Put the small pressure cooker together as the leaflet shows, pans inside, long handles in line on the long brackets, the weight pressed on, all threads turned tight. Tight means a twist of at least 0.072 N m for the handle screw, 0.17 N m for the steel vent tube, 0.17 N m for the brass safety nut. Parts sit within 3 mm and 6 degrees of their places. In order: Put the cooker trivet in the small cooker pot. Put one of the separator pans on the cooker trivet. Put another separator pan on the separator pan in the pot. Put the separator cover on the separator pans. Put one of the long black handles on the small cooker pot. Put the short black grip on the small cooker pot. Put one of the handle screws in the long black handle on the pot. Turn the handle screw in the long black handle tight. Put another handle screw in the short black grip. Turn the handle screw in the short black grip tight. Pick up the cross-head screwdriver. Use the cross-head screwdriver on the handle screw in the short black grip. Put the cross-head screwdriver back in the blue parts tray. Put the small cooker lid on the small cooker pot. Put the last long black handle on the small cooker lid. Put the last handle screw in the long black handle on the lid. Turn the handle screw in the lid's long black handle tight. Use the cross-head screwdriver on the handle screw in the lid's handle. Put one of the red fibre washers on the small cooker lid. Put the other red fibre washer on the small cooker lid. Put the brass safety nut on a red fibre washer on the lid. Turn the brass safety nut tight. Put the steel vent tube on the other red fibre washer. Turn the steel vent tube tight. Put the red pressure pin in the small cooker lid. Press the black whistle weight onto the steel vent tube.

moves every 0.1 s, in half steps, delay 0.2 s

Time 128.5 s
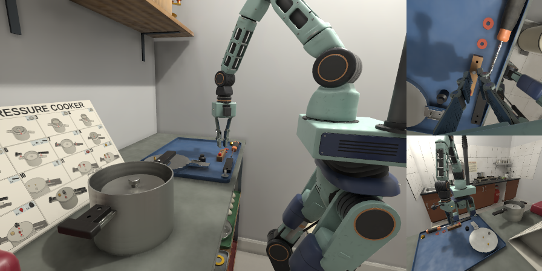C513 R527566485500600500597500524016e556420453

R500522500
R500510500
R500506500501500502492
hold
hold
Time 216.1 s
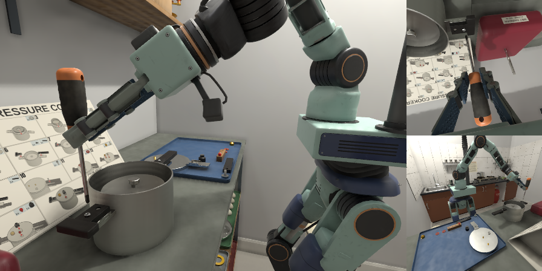C513 R460518330419559505495501400026e538424392

hold
R500502500500498500500
R498506501500494500500
R497510502500490500500
R495512503500488500500
R498512504500488500500
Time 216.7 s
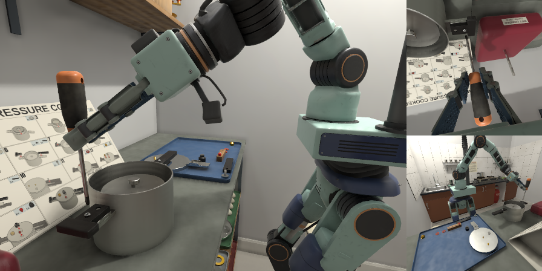C513 R460520330419559501500502400026e537424394

R499508503500490500500
R498504501
hold
hold
hold
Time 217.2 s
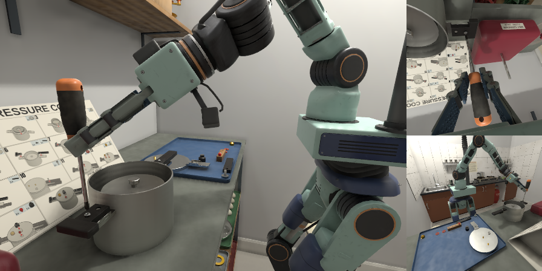C513 R459521330419559496506502400026e537424396

hold
R500504500
R503506501
R503508501
R500508500
R500508500
R500506500
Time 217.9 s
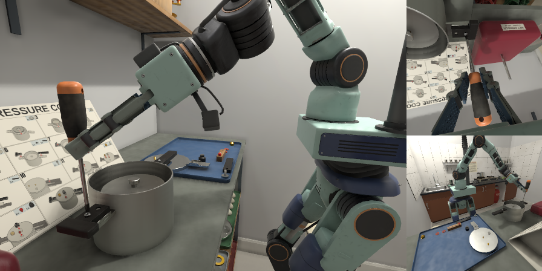C513 R459523331419559496506502400026e536425396

hold
R500498500
hold
hold
hold
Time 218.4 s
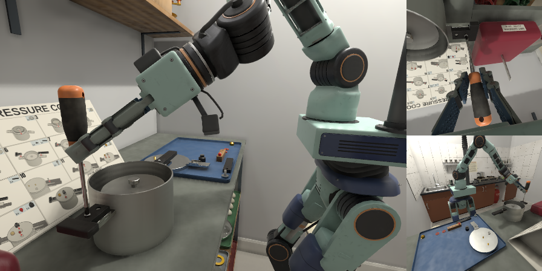C513 R459524330419559496506502400026e536425395

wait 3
R500500500
R500500500500510500500
R501500497500520500500
R501502497503524501500
R501502497500524500500
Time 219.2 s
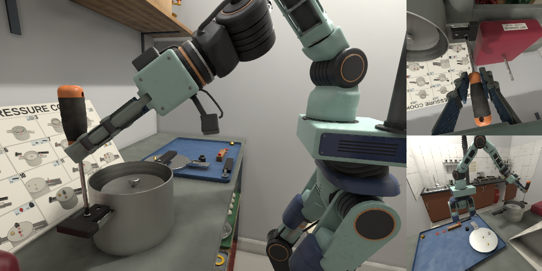C513 R459523330419559502498501400026e536426393

R502500499500524500500
R502500499500524500500
R500502500500524500500
R500502500500524500500
R500502500500524500500
